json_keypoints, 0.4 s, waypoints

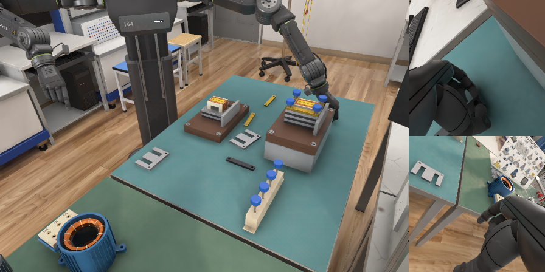R 453 -289 181, 0 0 -100, 93 37 0, 47, tips 12 -1 104, 13 79 105, 5 36 62, -9 33 56, -18 33 49. L 526 600 3, -6 -9 -99, -59 -80 11, 5, tips 15 -26 90, 16 -50 92, 5 -37 56, -8 -34 51, -18 -33 46. Base. Camera 1341 -29 617, -80 16 -58, 22 97 -3
{"right": {"points": [453.2, -289.4, 300.9, 422.0, -301.9, 181.0, 483.9, -276.9, 180.9], "thumb": [12.5, -1.4, 104.0], "index": [12.5, 79.5, 105.1], "middle": [5.2, 36.4, 62.5], "ring": [-8.6, 33.5, 55.7], "little": [-18.4, 33.4, 49.4]}, "left": {"points": [533.0, 610.7, 121.8, 518.4, 590.2, 3.8, 533.0, 610.0, 1.2], "thumb": [14.9, -26.3, 90.4], "index": [15.7, -50.4, 91.8], "middle": [5.4, -37.1, 55.8], "ring": [-8.0, -34.2, 50.7], "little": [-17.6, -33.2, 45.7]}, "base": [0.0, 0.0, 0.000]}

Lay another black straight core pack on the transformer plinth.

{"right": {"points": [453.3, -289.7, 301.1, 421.8, -302.1, 181.2, 484.0, -277.4, 181.0], "thumb": [12.4, -1.4, 104.0], "middle": [5.2, 36.4, 62.6], "ring": [-8.7, 33.4, 55.7], "little": [-18.2, 33.4, 49.4]}, "left": {"points": [529.6, 590.3, 157.4, 514.9, 573.2, 39.1, 527.8, 588.3, 37.0], "thumb": [16.9, -44.3, 80.4], "index": [18.6, -33.6, 80.2], "middle": [5.4, -37.1, 53.4], "ring": [-8.0, -34.2, 48.5], "little": [-17.6, -33.2, 44.1]}, "base": [0.2, 0.0, -0.001]}
